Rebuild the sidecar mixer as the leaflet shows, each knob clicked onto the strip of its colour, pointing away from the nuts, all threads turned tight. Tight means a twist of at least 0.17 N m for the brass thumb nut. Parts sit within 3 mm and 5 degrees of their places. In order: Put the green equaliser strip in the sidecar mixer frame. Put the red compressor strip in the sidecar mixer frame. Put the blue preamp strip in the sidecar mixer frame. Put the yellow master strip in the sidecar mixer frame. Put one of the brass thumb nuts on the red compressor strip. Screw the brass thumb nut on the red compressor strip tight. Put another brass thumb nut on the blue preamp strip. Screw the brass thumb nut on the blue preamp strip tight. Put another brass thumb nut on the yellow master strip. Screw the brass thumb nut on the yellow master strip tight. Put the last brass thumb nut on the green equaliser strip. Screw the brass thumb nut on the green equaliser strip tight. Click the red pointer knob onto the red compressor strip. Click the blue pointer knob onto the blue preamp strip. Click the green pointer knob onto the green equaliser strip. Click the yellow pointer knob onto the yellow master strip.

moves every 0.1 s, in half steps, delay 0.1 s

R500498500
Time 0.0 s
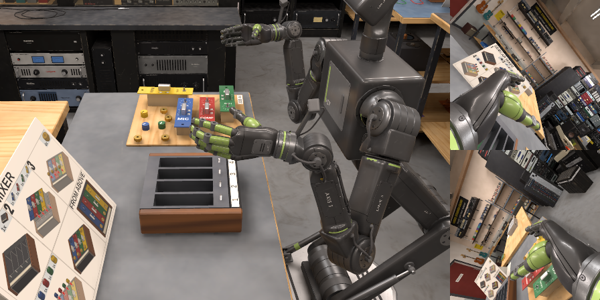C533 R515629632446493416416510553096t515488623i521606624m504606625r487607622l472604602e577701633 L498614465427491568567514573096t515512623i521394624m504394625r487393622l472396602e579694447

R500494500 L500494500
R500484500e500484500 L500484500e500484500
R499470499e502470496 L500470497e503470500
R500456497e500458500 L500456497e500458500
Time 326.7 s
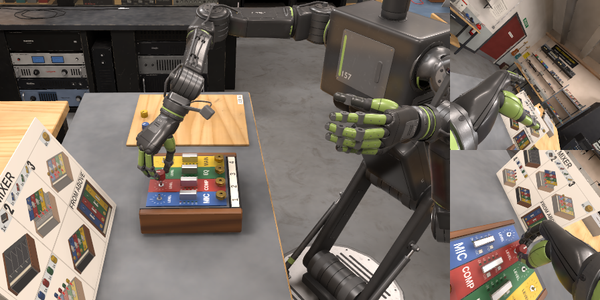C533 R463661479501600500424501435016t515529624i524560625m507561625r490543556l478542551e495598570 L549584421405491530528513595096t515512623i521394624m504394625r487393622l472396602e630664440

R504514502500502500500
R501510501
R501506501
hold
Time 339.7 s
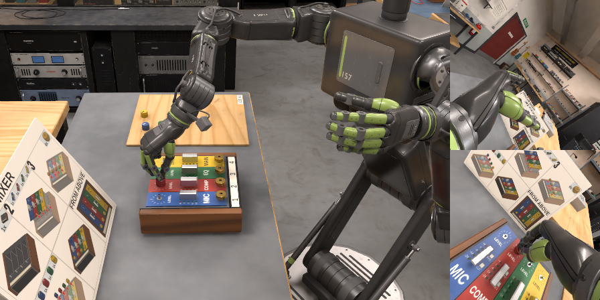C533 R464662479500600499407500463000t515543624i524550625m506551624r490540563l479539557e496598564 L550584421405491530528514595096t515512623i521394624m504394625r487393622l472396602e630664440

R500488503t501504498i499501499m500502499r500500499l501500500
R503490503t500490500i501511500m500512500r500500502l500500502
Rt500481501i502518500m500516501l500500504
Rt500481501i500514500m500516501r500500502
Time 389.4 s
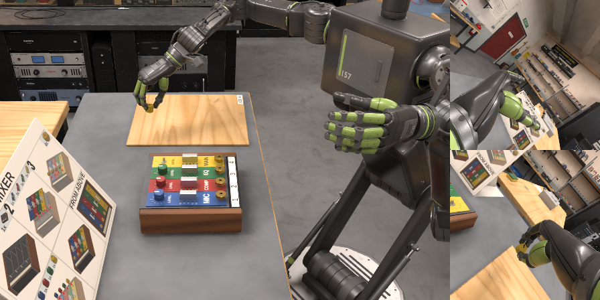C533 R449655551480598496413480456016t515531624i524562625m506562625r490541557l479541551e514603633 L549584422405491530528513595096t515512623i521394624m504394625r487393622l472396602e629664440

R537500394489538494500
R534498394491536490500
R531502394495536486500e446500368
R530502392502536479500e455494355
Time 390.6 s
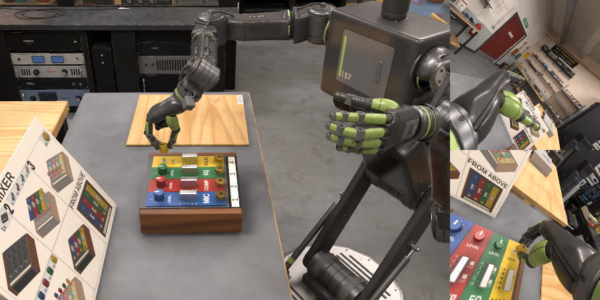C533 R463657504500600501400500510016t515531624i524562625m506562625r490543556l478542551e494606579 L549584422405491530528514595096t515512623i521394624m504394625r487393622l472396602e629664440

R501498501500502500500
R501498501
hold
hold
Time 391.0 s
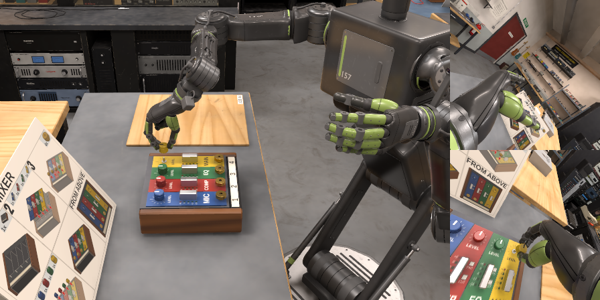C533 R463657504500600501401500511016t515531624i524562625m506562625r490543556l478542551e494606579 L549584421405491530528513595096t515512623i521394624m504394625r487393622l472396602e629664440

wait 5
R500498503
R498498504
hold
hold
hold
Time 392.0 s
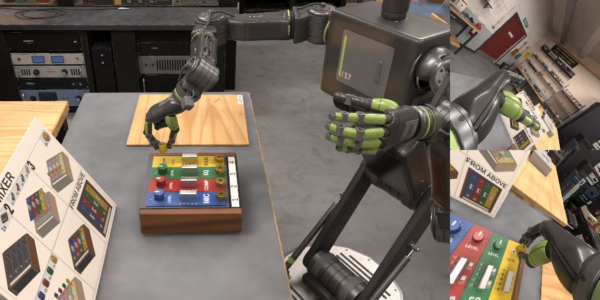C533 R463657504500600501401500510016t515531624i524562625m506562625r490543556l478542551e494606579 L549584421405491530528513595096t515512623i521394624m504394625r487393622l472396602e629664440

R504516502500494500500
R506532500500488500500t499513496m500492497
R503530500
R501520501499496501500
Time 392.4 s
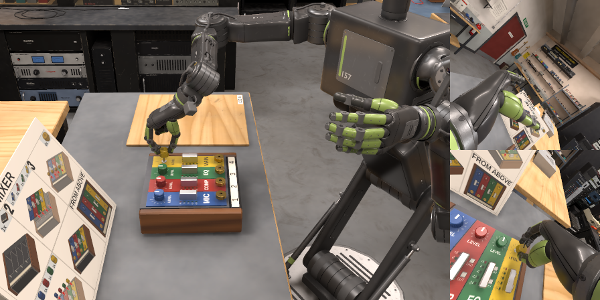C533 R463662504500600501400500505016t514531624i524562625m506562625r490543556l478542551e494608580 L549584421405491530528513595096t515512623i521394624m504394625r487393622l472396602e629664440

hold
hold
hold
hold
R504498502
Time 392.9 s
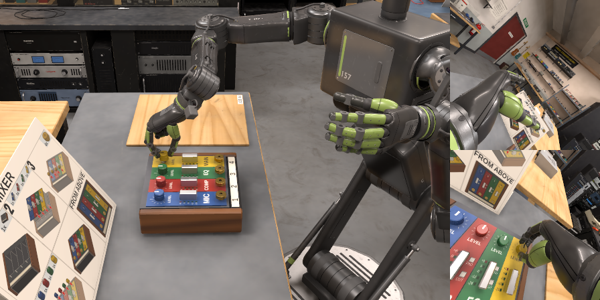C533 R463664504500600500400500504016t514531624i524562625m506562625r490543556l478542551e494609581 L549584421405491530528513595096t515512623i521394624m504394625r487393622l472396602e629664440

hold
hold
R503506500500506500500t502516495i499493498m500490496
R503514500500510500500t503526490i498488495m499486493
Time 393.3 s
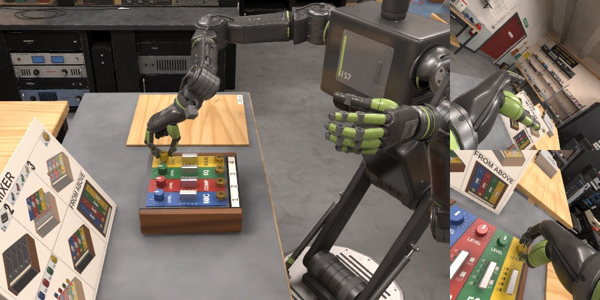C533 R463664504499600500400499506016t514531624i524562625m506562625r490543556l478542551e494609580 L549584421405491530528513595096t515512623i521394624m504394625r487393622l472396602e629664440

R503518500t504529489i498486495m499484493
R504516502t503529488m499484492
R503524503m500484493
R503530503
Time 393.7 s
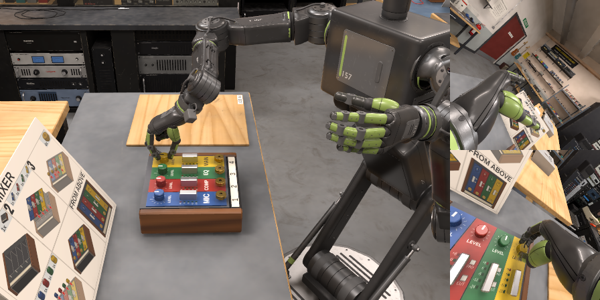C533 R463666504498600500400498509014t514532624i524561625m506562625r490543556l478542551e495611579 L550584422405491530528514595096t515512623i521394624m504394625r487393622l472396602e629664440

Rt504530488m500485494
hold
hold
R504516502t504527489i497488496m499486494e500498500
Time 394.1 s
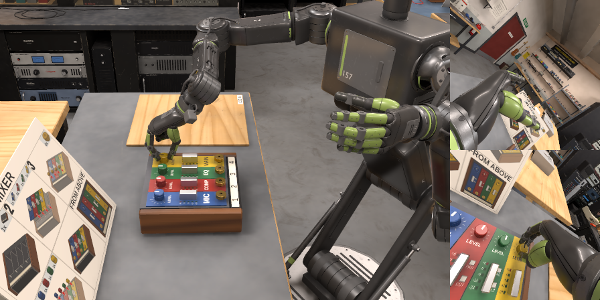C533 R463666504498600499400498509015t514531624i524561625m507562625r490543556l478542551e495611579 L550584422405491530528513595096t515512623i521394624m504394625r487393622l472396602e629664440

R504506502t504526490i498489496
R504500502t504524491i498490497m499487495
R504496502t503523492
R504494502m499488495
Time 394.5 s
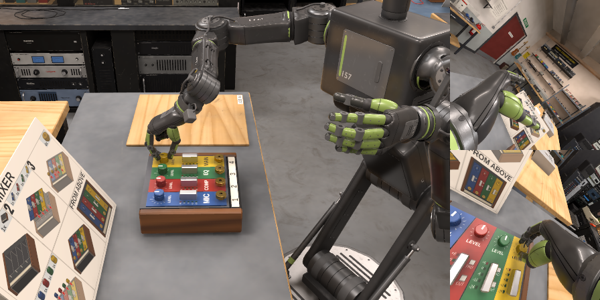C533 R463665504499600500400499509015t514532624i524561625m507562625r490543556l478542551e494610579 L549585421405491530528513595096t515512623i521394624m504394625r487393622l472396602e629664440

R503492500t503522493
R503492500i498490497
Rt503521493
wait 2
Rt501511497i499495499m499494498
R503492500t500501500i500501500m500499500
Rt500498500i500502500m500502500
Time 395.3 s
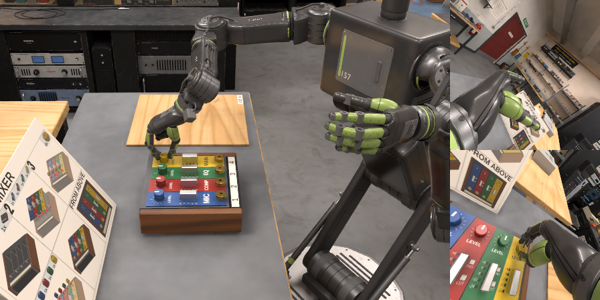C533 R463665504500600500400499509015t514531624i525561625m507563626r490543556l478542551e494609579 L549584421405491530528513595096t515512623i521394624m504394625r487393622l472396602e630664440

Rt500496500i500504500m501504500
Rt501491500i500509500m500509499r500499502l500499501
Ri499508500m500509499r500500504l501498505
Rt501495500i499505500m499504500r500499504l500499503
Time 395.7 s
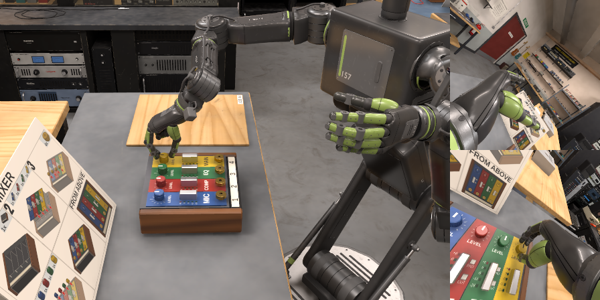C533 R464664504499600500400499509025t514527625i525567626m507568626r490543556l478542551e494609579 L549584421405491530528513595096t515512623i521394624m504394625r487393622l472396602e630664440

Rm499500500r500497504l501498505
Rr500498504l500499504
Rr500499505
hold
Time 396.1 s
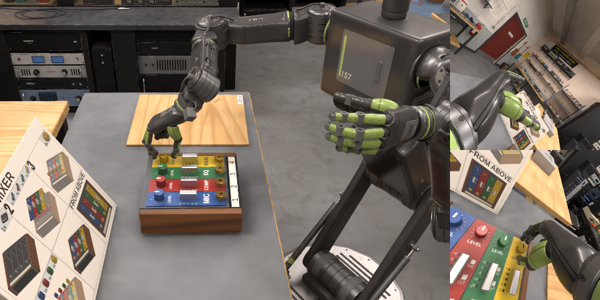C533 R463664504500600500400500509035t515522625i524571626m506572626r490540563l478539558e494609579 L549584421405491530528513595096t515512623i521394624m504394625r487393622l472396602e630664440

Rt500501500l501500501
R501496501r500500501
R501492501
R503476503l500500501
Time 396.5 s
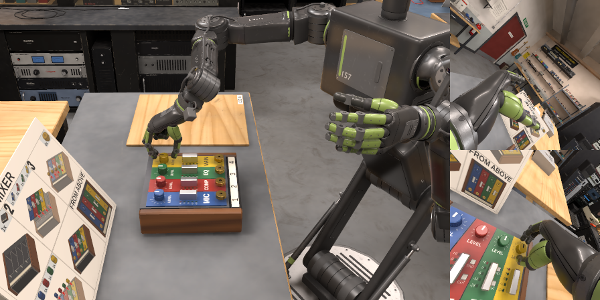C533 R463664504500600500400500509034t515522625i524571626m506572626r490540566l479539559e494609579 L549584421405491530528513595096t515512623i521394624m504394625r487393622l472396602e629664440

R505454506
R518436514499494501500t500488500i500511500m500511500
R538428527498488504500t500487500i500513500m500513500
R557430540495482507500e501466558
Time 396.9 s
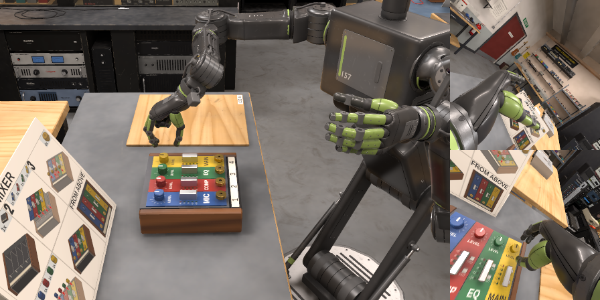C533 R466654506499600499400499506045t515517625i524577626m506578626r490540566l479539560e494606582 L549584421405491530528513595096t515512623i521394624m504394625r487393622l472396602e629664440

R572440550495476507500
R582448558497472508500
R585450558495472510500
R574456552497476508500
